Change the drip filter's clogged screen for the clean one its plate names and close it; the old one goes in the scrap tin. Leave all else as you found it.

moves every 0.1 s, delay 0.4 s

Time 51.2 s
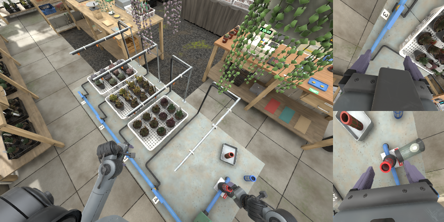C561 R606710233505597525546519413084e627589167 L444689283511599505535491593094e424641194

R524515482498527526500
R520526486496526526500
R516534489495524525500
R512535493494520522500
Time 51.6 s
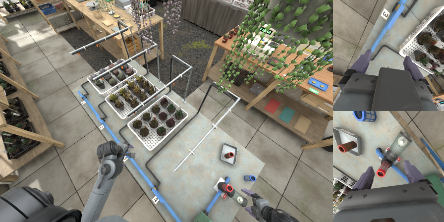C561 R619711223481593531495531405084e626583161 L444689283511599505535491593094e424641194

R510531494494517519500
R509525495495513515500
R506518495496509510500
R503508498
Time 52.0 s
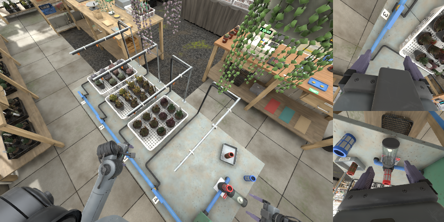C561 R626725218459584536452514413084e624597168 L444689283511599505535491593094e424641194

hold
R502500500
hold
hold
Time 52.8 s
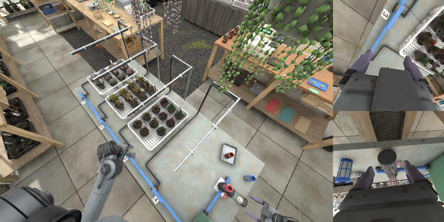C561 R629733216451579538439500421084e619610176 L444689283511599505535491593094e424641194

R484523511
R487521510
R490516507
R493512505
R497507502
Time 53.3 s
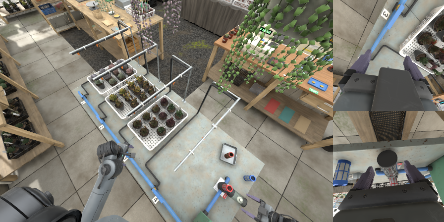C561 R625738219451579538439500420084e615616180 L444689283511599505535491593094e424641194

R499502501
hold
hold
hold
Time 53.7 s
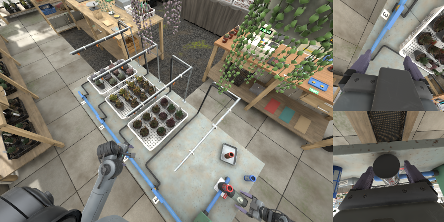C561 R621745222451579538439500420084e612621184 L444689283511599505535491593094e424641194

R500500500500500500460
R500500500500500500460
R500500500500500500460
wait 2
R500500500500500500460
R500500500500500500490
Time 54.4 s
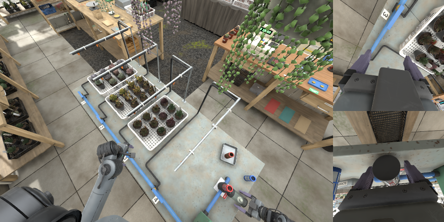C561 R621745222451579538439500420084e612621184 L444689283511599505535491593094e424641194

R500500500500500500490
R501492499500500500490
R504477498
R507462495
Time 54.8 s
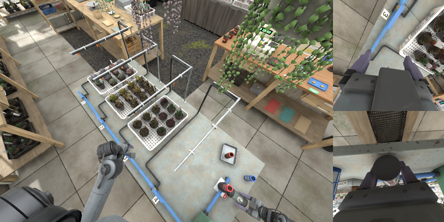C561 R621745222451579538439500420062e612621184 L444689283511599505535491593094e424641194

R507452495499498501500e526453477
R503448496499495501500e523452482
R499448499500492500500e517455484
R493452503500488500500
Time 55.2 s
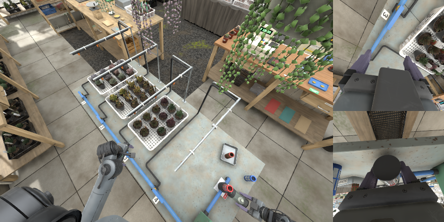C561 R622738222452579537439501421062e618611176 L444689283511599505535491593094e424641194

R485459510500484500500
R476470518499480500500
R468482526499476500500
R462492532500474500500
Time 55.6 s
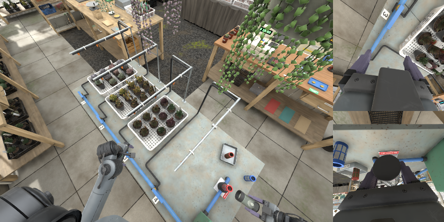C561 R623715220449580532447500415062e626591169 L444689283511599505535491593094e424641194

R461497534500474499500
R462499533500475499500
R462500533500475499500
R463500533500475499500
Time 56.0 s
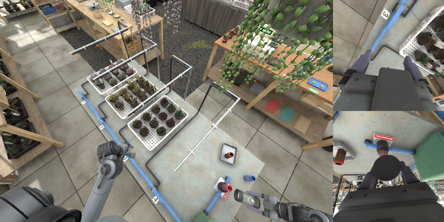C561 R612704229442581514476500403062e628590178 L444689283511599505535491593094e424641194

R464499533500476499500
R464502533500476498500e480507559
R465507532501475498500e473507562
R470517529502477497500
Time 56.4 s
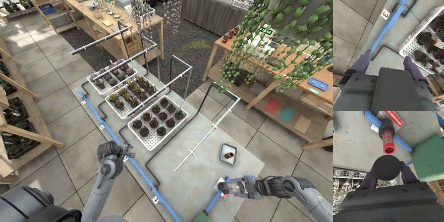C561 R595704244443581491515500401062e625596199 L444689283511599505535491593094e424641194

R477531523503480496500
R485542514504484495500
R493548507505489494500
R499547502505493494500
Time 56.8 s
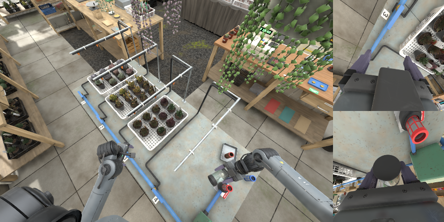C561 R579706259452583472551500414062e613600225 L444689283511599505535491593094e424641194

R501541501504496496500
R502533501504497497500
R502525501503497497500
R501516500502498498500
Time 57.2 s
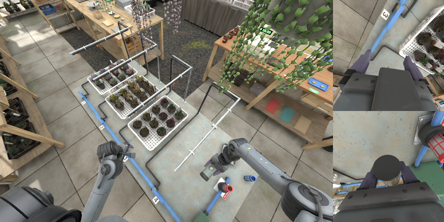C561 R574725264466588467569500427062e598610236 L444689283511599505535491593094e424641194

hold
hold
hold
hold
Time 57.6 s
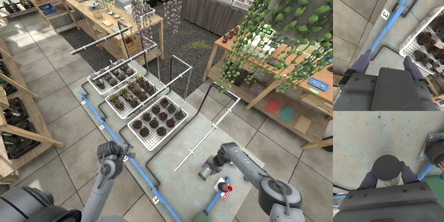C561 R574738264471591470572500431062e589617238 L444689283511599505535491593094e424641194

R500500500
hold
hold
hold
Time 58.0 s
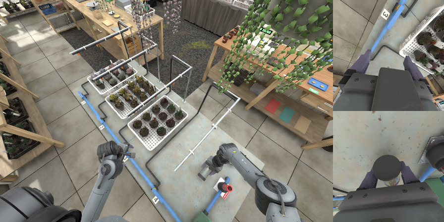C561 R574739264472591470573500431062e589617238 L444689283511599505535491593094e424641194

R499500498504500496500
R498499497508500492500
R499497497510500490500
R497496499510500491500
R496495499510500492500
R497495497509500493500
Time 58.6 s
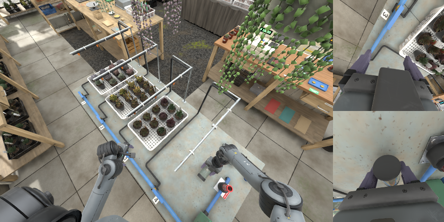C561 R574739263478594476573499431062e596616234 L444689283511599505535491593094e424641194

R498495496508500493500
R497495496508500492500
R496495496508500492500e507496494
R496495496508500493500e506497495
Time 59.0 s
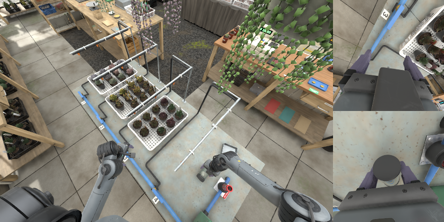C561 R573737263491599490573500431062e604613227 L444689283511599505535491593094e424641194

R497495497508500493500
R497496496508500492500
R496497495508500492500
R495497496508500493500
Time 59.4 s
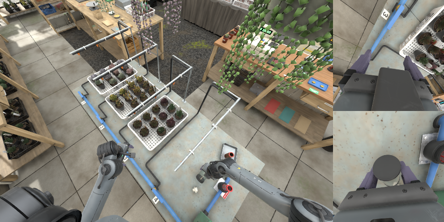C561 R571735261503600503573500431062e608611223 L444689283511599505535491593094e424641194

R496496496508500493500
R497496496508500493500
R498498497505500496500
R499500499
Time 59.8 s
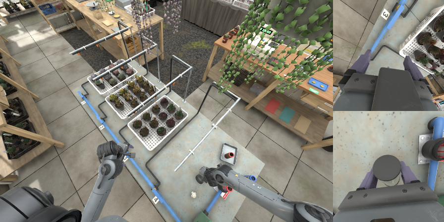C561 R569733259514598515573500431062e609612221 L444689283511599505535491593094e424641194

hold
R500500500500500500500
R500500500
hold
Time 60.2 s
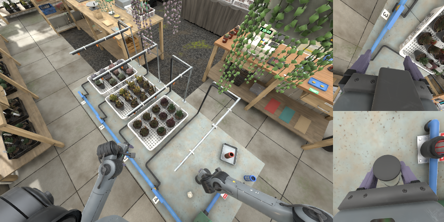C561 R569732258521595522572500431062e609613220 L444689283511599505535491593094e424641194

hold
hold
hold
hold
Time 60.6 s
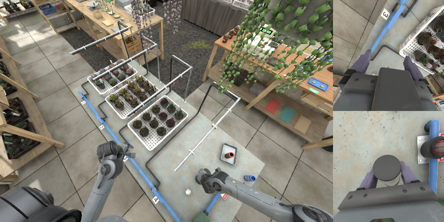C561 R569732258521595522572500431062e608613220 L444689283511599505535491593094e424641194

hold
hold
hold
hold
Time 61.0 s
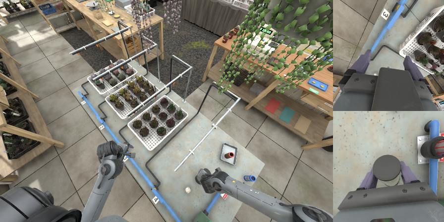C561 R569732258521595522572500431062e608613220 L444689283511599505535491593094e424641194

hold
R504492504503500496500
R508485508507500493500
R513483512510500491500
R517485515511500489500
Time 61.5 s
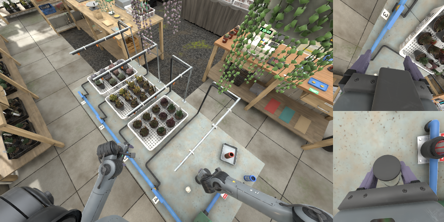C561 R569732258521595522572500431062e608613220 L444689283511599505535491593094e424641194

R519489518512500489500
R521494519512500489500
R523498520512500489500
R524499520512500489500
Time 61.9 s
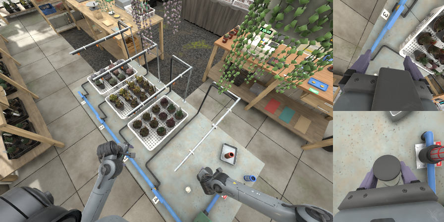C561 R573726262532589533572500431062e610610221 L444689283511599505535491593094e424641194

R522501519512500489500
R519505517511500490500
R514511513508500492500
R510515508506500494500
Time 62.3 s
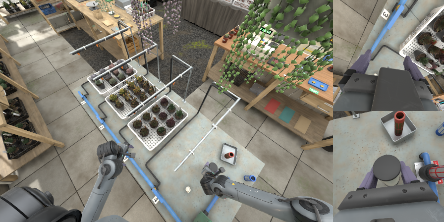C561 R583724271546575548572500431062e606609229 L444689283511599505535491593094e424641194

R505516504504500496500
R501513501
R499507500
hold
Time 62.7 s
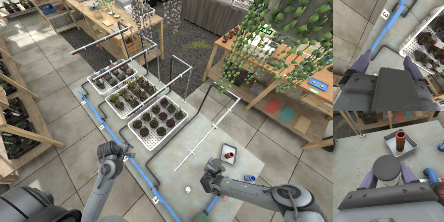C561 R591728278555560558572500431062e597614234 L444689283511599505535491593094e424641194

hold
hold
R501500499500500500522
hold
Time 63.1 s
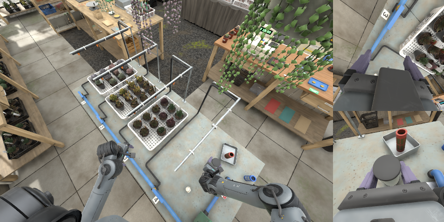C561 R591732278557557559572500431062e594617234 L444689283511599505535491593094e424641194

R500500500
hold
hold
hold
R496494495499499501500
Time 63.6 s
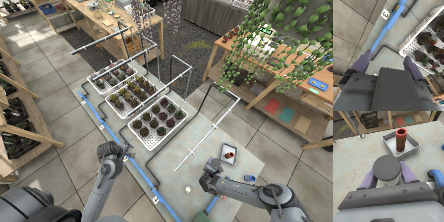C561 R591732278557557559572500431067e594617234 L444689283511599505535491593094e424641194

R488484487497498503500e517486497
R482478482495496505500e526485488
R479478480494492505500e527489479
R478478480494490505500e524492476
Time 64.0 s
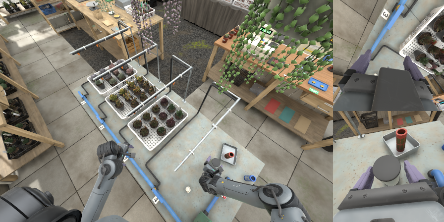C561 R590731277556558559573500432084e595616234 L444689283511599505535491593094e424641194

R478484480494485504500e521497474
R478491482494478503500e518500473
R477495483495474503500e516497476
R476499483495469503500e516493476
